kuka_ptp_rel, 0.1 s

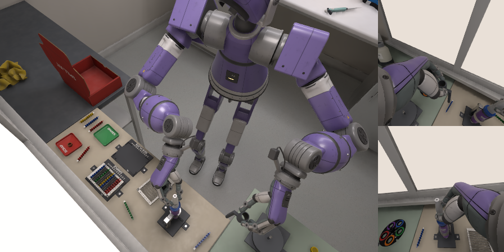R joints 68 22 -55 107 14 -77 103, 575 23 1019, 31 58 -75, 89 -46 1, 5, tips 15 33 124, 16 63 125, 6 45 63, -10 43 56. L joints 50 55 -21 122 41 -71 87, 540 224 1078, 36 -55 -75, -84 -54 0, 20, tips 15 -29 125, 22 -65 125, 4 -65 125, -12 -60 122. Torso joints 477. Base. Camera 751 128 1737, -51 -22 -83, -45 89 4

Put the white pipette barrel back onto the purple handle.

R: PTP_REL {A1 -0.30, A2 -0.02, A3 -0.11, A4 -0.20, A5 -0.31, A6 0.37, A7 0.06}
R: GRIP(0.0)
L: GRIP(5.8)
